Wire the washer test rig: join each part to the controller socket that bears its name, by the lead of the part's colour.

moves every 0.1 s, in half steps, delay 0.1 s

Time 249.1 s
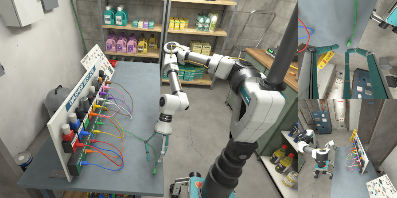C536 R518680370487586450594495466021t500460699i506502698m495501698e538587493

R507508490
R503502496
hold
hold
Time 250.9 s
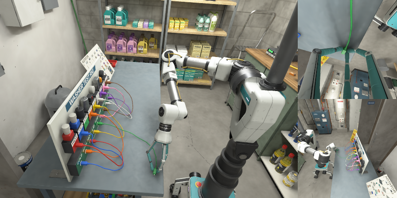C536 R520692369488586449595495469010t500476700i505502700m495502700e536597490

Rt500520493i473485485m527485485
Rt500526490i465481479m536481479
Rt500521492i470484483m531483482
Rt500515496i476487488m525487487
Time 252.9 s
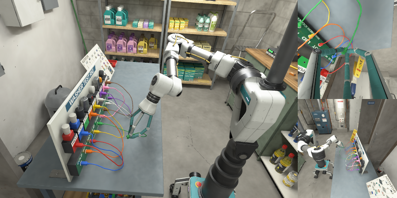C536 R484655390458586473551498414005t500480697i503501699m496501699e541575496

R385446514501552502500e473464446
R381454509504552503500e464476433
R378462504504550503500e459484422
R381472500504548503500e461492421
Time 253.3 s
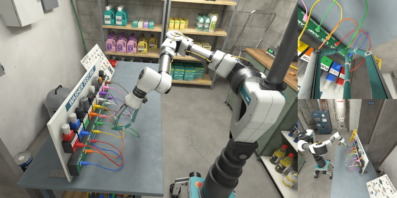C536 R465647393451586486525499403005t500480697i503501699m496501699e537570488

R386480498502544504500e464498422
R402490499502532504500
R424496498501520502500
R452498500
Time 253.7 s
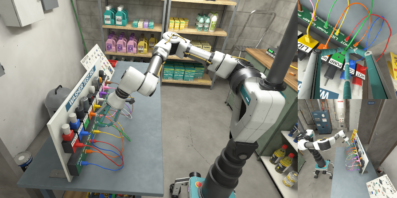C536 R447644394449586498503500400005t500480697i503501699m496501699e531568475

hold
R493498499
hold
hold
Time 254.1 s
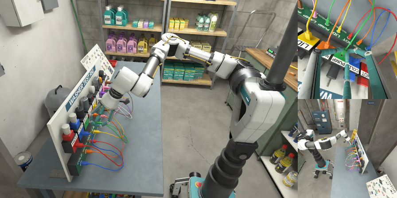C536 R442644395449586500500500400005t500480697i503501699m496501699e529569471

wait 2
R497498495501504502500
R491498491501508502500
R487498491
R486498493
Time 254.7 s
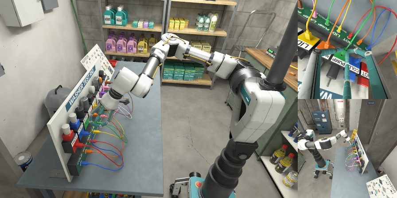C536 R442644394448586501499500400005t500480697i503501699m496501699e529570470

R485498496500502500500
R486498498
hold
Rt500528489i461478475m540478474
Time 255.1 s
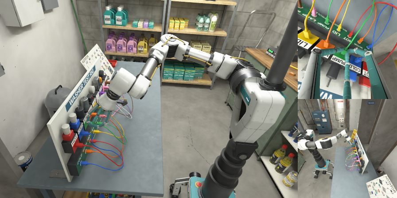C536 R440644394448586502497500400005t500480697i503501699m497501699e528570468

Rt500532487i456476470m544475469
Rt500536485i452473466m548473465
Rt500537484i450472463m550472462
hold
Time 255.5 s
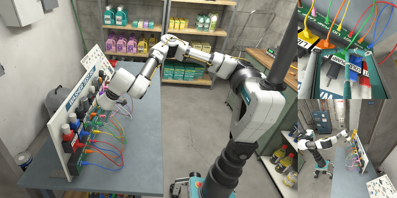C536 R439644394448586502497500400004t500481697i503501699m497501699e528570468

hold
hold
R493498499
R475498498
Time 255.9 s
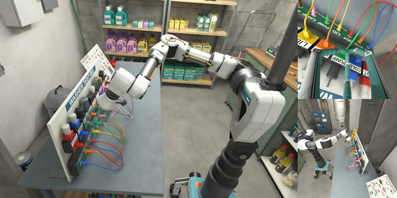C536 R439644394448586502497500400004t500481697i503501699m497502699e528570468

R458500500
R458500500
R467500500m549471463
R493500499i447472461
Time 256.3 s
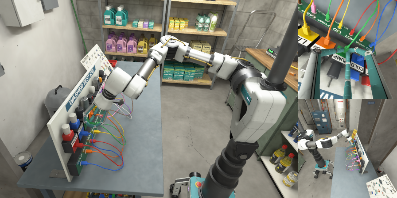C536 R436644394449586502496500400005t500482696i506501700m501502698e527571466

R509500496m539472469e503492505
R513500494m540472467e504492509
Re503494507
hold
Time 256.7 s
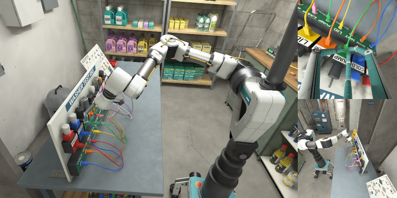C536 R436644395448586502496500400010t500481696i510498701m506501696e527570466

hold
hold
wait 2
R512498492t500533487i447477465m536475472
R521498493t500530489i450479469m533476476
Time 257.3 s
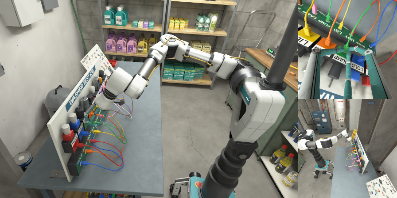C536 R436644395448585502496500400010t500481696i510498701m506501696e527570467

R528498494t500527490i452480471m530477478
R530496497t500520494i460484479m522482485
R528496498t500516496i465487483m517485489
R525498497t500515496i466488483
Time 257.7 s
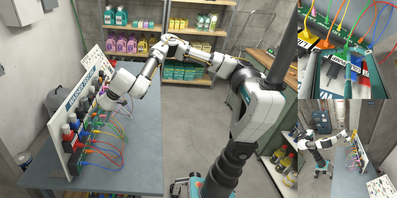C536 R440644394448585502497500400011t500481697i510499701m506502696e528570468

R519498498i467488484m517486490
hold
Rm516486490
Rt500516496
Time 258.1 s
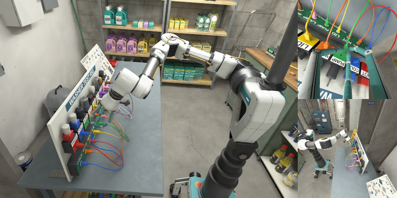C536 R443644394448585502497500400011t500480697i510499701m505501697e529569470

Ri468489485
hold
Rt500516495
hold
R507498497t500512497i472491488m512489493
R516498497t500510497i475493489m510490494
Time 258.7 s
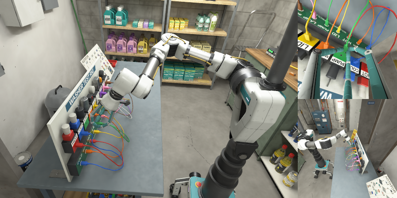C536 R443644394448586502497500400011t500480698i510499701m505501697e529569470

R525498497t500508498i477494490m508491495
R534498497t500507498i479495491m507492496
R543502498500498500500t500507499i480495492m506493497
R555506499500494500500t500506499i481495493m506493497
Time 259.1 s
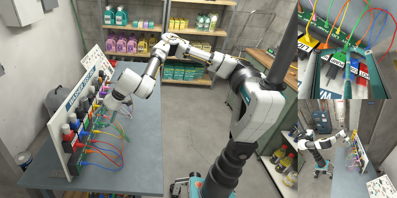C536 R446644394448585502497500400010t500479698i510499701m504501697e529569471

R568518504500484500500i482496493m505493497
R581532509502474499500m505494497e524512562
R590548513501464497500t500506498i483496493e530522574
R593560514499458498500e534528579
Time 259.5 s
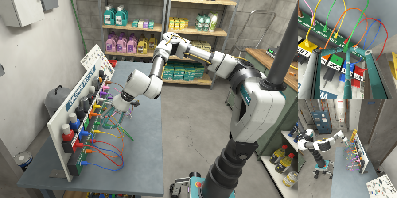C536 R454646394448585499502500400010t500478698i509499701m503501697e532570477

R593568514499456498500m505494498
R591574511500456500500
R588576505500456500500t500505499
R586580500500454500500
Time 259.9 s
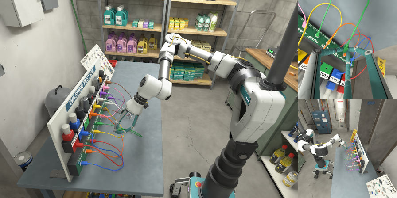C536 R470657396450586486527500404009t500478698i509500701m502502697e537575489

R583580493499454498500i484496494
R579582485499454498500
R573584477499456498500e515550524
R567586469500456500500e508550512
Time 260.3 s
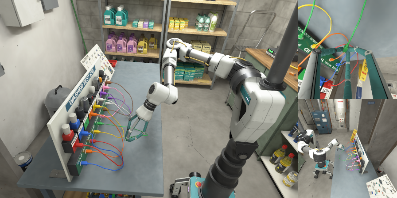C536 R483670395455586474550500413009t500478698i509500701m502502697e541583497

R555582466500460500500e501548502
R541578465500466500500e496546495
R527566472500476500500
R516554482500486500500
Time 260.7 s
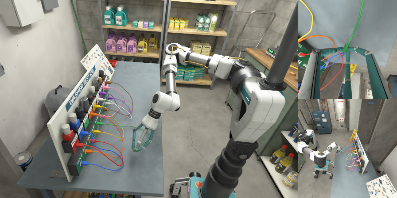C536 R493684390462586465568500426009t500478698i509500701m502502697e541591498

R510538489
R504522494
hold
hold
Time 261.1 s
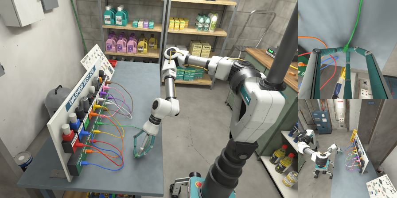C536 R495691387464586463572500431009t500478698i509500701m502502697e541596497

Rt500507498i483496493m507494497
Rt500508498i482495492m509493496
Rt500509498i481494492m510492496
Rt500495500i501506499m496500499
hold
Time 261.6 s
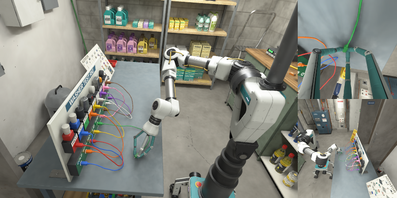C536 R495692387464586463572500431008t500478698i508499701m502501698e541596496

Rt500495500m496500499
Rt500494500i501504499m496503500
Rt500494500i501504499m495503501
Rt500494500i502504499m495503501
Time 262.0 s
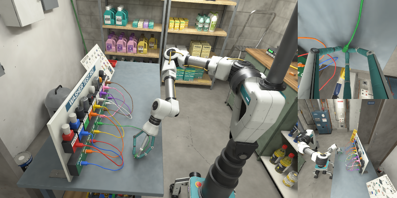C536 R494692387464586463572500431016t500471698i508505699m496502697e541597496

Rt500493500i504502500m494503501
Rt500494501i506501501m495503501
Ri507501501m495503501
Ri508501502m495503501
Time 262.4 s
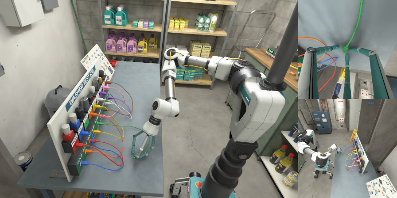C536 R494692387464586463572500431028t500463698i510508698m489506698e541597496

Ri509500502m495503501
Ri510500502m495503501
Rm495503500
hold
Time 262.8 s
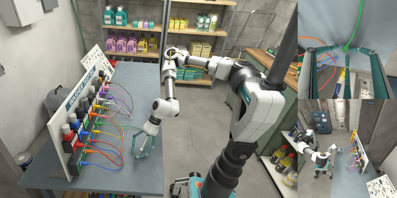C536 R494692387464586463572500431037t500461699i513507698m482510699e540596496

Ri509501502
R502490499i509502502
R502472499i508503502
R502454499i507504502
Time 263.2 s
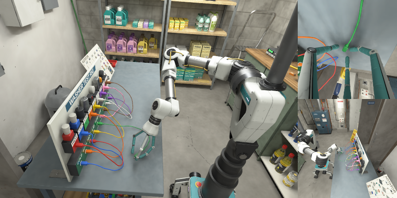C536 R494691387464586463572500431040t500461699i514507698m479512699e541596497

R501442497i505506501
R501446497i502503500
Rt500499500i500501499
R502482499i498499499
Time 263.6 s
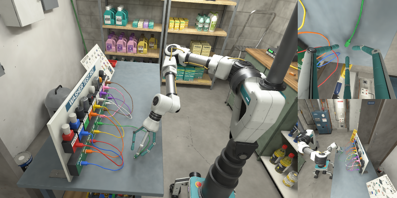C536 R494684387464586463572500431047t500461699i523513700m479512699e541591497

hold
hold
hold
hold
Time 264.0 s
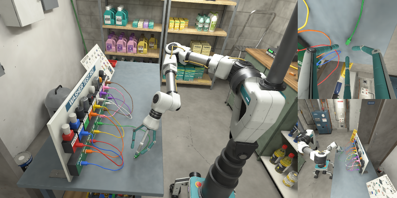C536 R494682387464586463572500431046t500460699i521512699m479512699e541589498

Ri497499501m503498501
hold
Ri497498500m504498500
Ri496497500m505497500
Ri495497500m505497500
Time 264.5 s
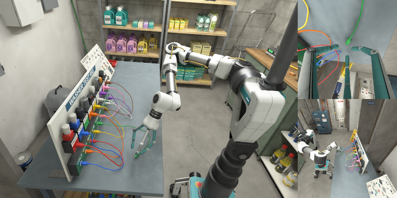C536 R494682387464586463572500431042t500460699i519511700m482510700e541589498

Ri495498500m505497500
Ri495497499m505497499
Ri495497499m506497499
Ri495497499m506497499
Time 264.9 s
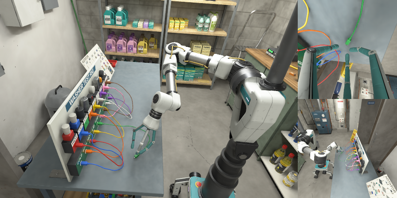C536 R494682387464586463572500431032t500460699i513507700m489506700e541589497

Ri495497499m505497499
Ri495497499m505497499
Ri495497499m503498499
hold
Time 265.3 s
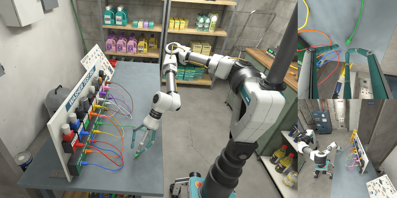C536 R494682387464586463572500431022t500460699i506503698m495502698e541589497

hold
R506512504499500498500t500505500i497499501m503500501
R511528508496502497500
R512542512496502495500t500505500
R511546510493504494500t500505500
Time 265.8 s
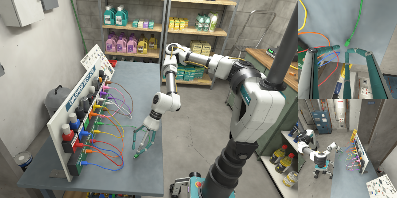C536 R495684388465586462572498430018t500464699i505502700m495502700e541590498

R508542507t500505500
R504534503t500505500
R502522499t500505500
R501512497t500505500
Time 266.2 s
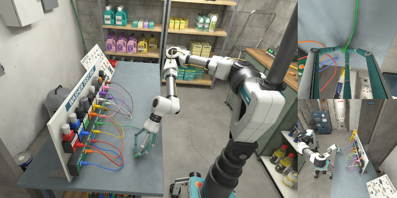C536 R496691389467586460571495429014t500471699i505502700m495502700e543596500

Rt500505500
Rt500505500
Rt500505500
Rt500504499i492496497m509496497
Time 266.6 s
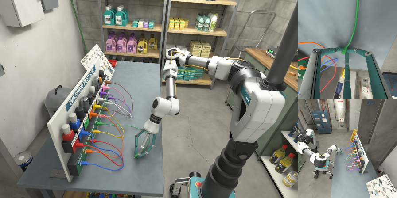C536 R496692389466585460571495429010t500477700i505502700m495502700e543598500

Rt500514495i480489490m521489490
Rt500523491i469483482m531483482
Rt500517494i475486487m526486486
Rt500516495i475486487
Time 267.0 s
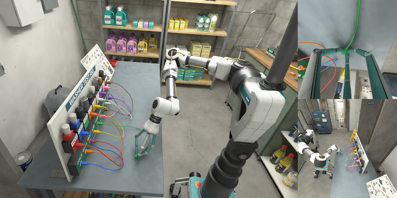C536 R496692389467585460571495429006t500480698i504501699m496501700e543598500

R502494499t500520494i471484484m530483484
R500482500500502500500t500526490i464480478m537479477
R495464503500504500500t500527490i462479477m538479476e502468504
R481438507503514501500
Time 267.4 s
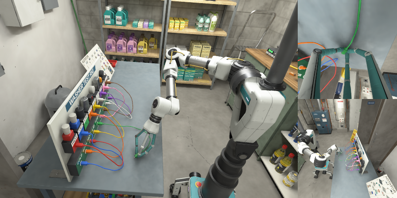C536 R496691390466585460570495429005t500480698i503501699m497501700e543597500

R465418514503526501500
R444402517503536501500
R423396520503544501500
R410392515503548501500
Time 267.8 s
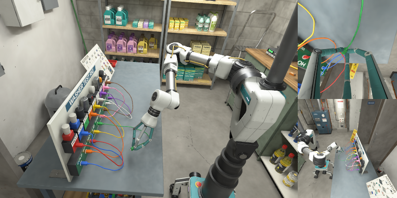C536 R490679392461586466560496420005t500481698i503501699m496501700e543590500

R401394511504550500500e474430459
R398396503505550502500e468432446
R393398497505550502500e464434433
R390402492505548502500e465436424
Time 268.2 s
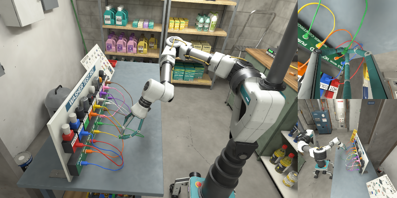C536 R473663395453586480536497407005t500481698i503501699m496501700e539579494

R388404488503548503500
R390418487504546503500
R393434488504542503500
R407456490503530501500
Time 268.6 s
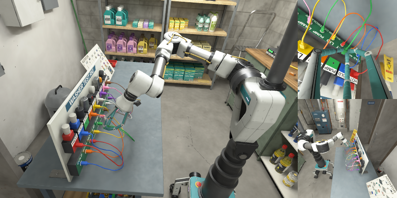C536 R455649395449586494511499401005t500481698i503501699m496501700e533570481

R426474493
R454486497501508502500
hold
R493496499
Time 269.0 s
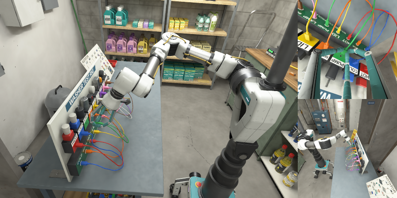C536 R443644394449586500501500400005t500481698i503501699m496501700e529568471

hold
hold
hold
hold
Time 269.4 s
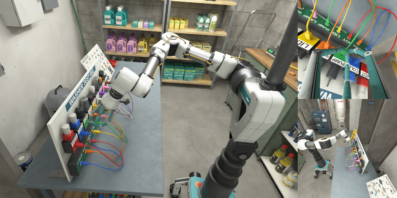C536 R443644394448586500500500400005t500481698i503501699m496501700e529569471

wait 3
R496500495499502498500
R489500494499504498500
R483498492
R484498494
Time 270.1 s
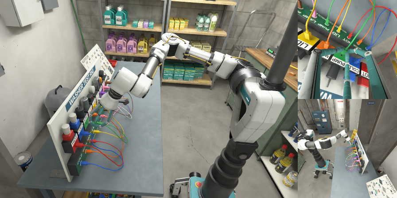C536 R441645394449586500499500400005t500481698i503501699m496501700e529569470

R485498496
R486498498e498498490
R488498499
Rt500529489i460478474m541477474
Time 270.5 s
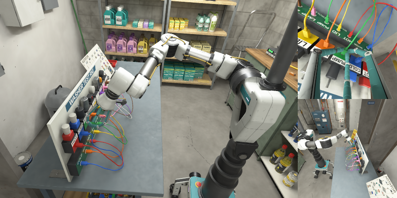C536 R439645394449586501498500400005t500481698i503501699m497501700e528569468

Rt500533486i456475469m545475469
Rt500537484i452473465m549472464
Rt500538483i450472463m550471462
hold
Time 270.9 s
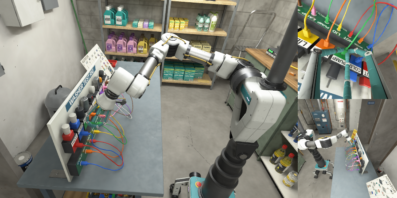C536 R439645394449586501498500400004t500482697i503502699m497502699e528569467

hold
hold
hold
R496498500500490500500
R492498502500482500500
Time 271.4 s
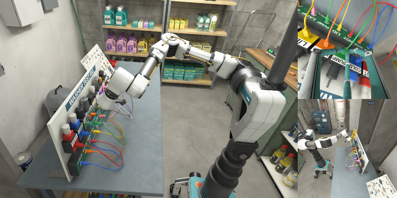C536 R439645394449586501499500400004t500482697i503502699m497502699e528569467

R477498502500480500500
R461500501
R460500499
hold
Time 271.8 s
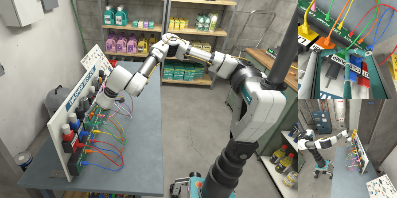C536 R437644394450587497507500400004t500482696i503502699m497502699e528570469

R485500496
R496500497i448471462
R500500496
R498500496
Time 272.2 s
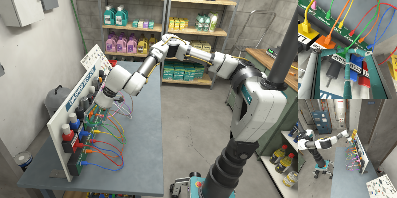C536 R437644394450587496507500400004t500482696i504502699m498502699e528570468

hold
hold
hold
Rt500483501i499500499m499500499
hold
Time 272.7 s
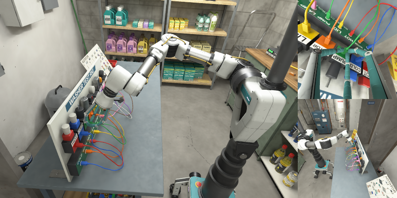C536 R437644394450587496507500400004t500482696i504502699m498502699e528570469

Rt500482501
Rt500487501
Rt500498500m501500498
Rt500503500
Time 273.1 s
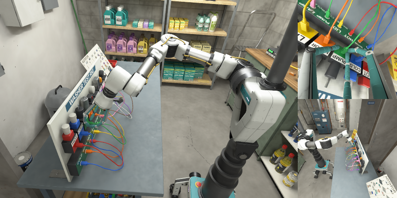C536 R436645394450586496508500400020t500461697i507502699m497502698e528570469

Rt500505500m501498498
Rt500503500i496499498
Rm500497500
Rm500496501
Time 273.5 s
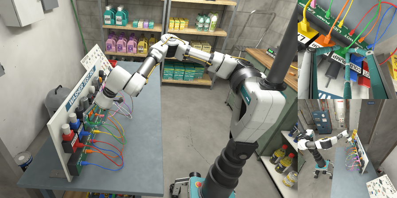C536 R436645394450586496508500400018t500465697i507502699m497502698e528570469

Rm500495501
Rm500495501
hold
Rm501496499
R502496499m502497497
R510486498m502497495
R518470496m501498495
R536450497m503498496
R555442494500500496500t500499500i497499499m502500499
